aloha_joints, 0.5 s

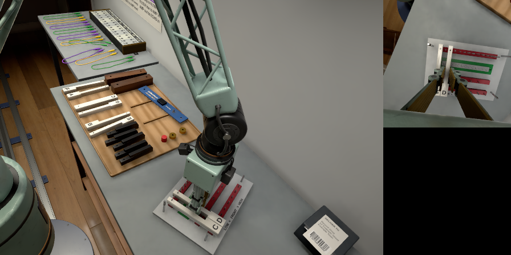R joints 40 29 125 0 26 35, 485 -388 57, 0 0 -100, 96 26 0, 17. Torso joints 25. Base. Camera 142 -604 732, 55 48 -69, 74 -66 13
[0.704, 0.506, 2.188, -0.007, 0.450, 0.606, 0.10, 0.025, 0.000, 0.000, 0.000]

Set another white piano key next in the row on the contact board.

[0.688, 0.464, 2.192, -0.007, 0.489, 0.613, 0.10, 0.025, 0.000, 0.000, 0.000]
